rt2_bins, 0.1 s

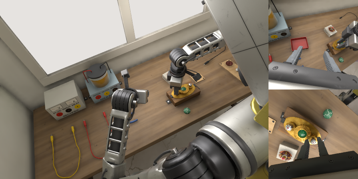R 403 -40 70, 0 0 -100, -65 76 0, 25. L 425 152 173, 52 -46 -72, -66 -75 1, 66. Base. Camera 4 308 737, 61 -20 -77, -49 -86 -16

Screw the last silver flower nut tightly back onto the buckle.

0 128 128 128 128 128 133 253 128 128 128 128 128 128 102 128 128 128
